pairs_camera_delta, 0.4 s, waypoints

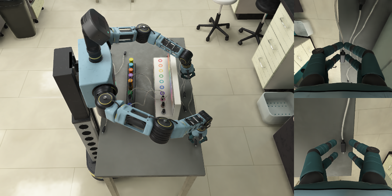R 293 242 1383, -1 61 79, 100 4 -2, 28, tips 18 -22 131, 19 22 131, -19 22 131, -19 -21 131. L 284 -153 1609, 22 44 87, -97 14 17, 0, tips 18 9 128, 19 -6 128, -19 -13 131, -19 11 130. Base. Camera 1306, 0 -58 -82

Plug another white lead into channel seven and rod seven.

R: position x=+1 y=+3 z=+28 rotation rx=+0.0 ry=+0.1 rz=-0.7 grip=+1 thumb thumb_x=+0 thumb_y=+0 thumb_z=+0 index index_x=+0 index_y=+0 index_z=+0 middle middle_x=+0 middle_y=+0 middle_z=+0 ring ring_x=+0 ring_y=+0 ring_z=+0 | L: position x=+0 y=+0 z=+0 thumb thumb_x=+1 thumb_y=-20 thumb_z=-12 index index_x=+0 index_y=+30 index_z=-22 middle middle_x=+0 middle_y=+39 middle_z=-29 ring ring_x=+0 ring_y=-39 ring_z=-29 | base forward=+0 left=+0 turn_left=+0.0
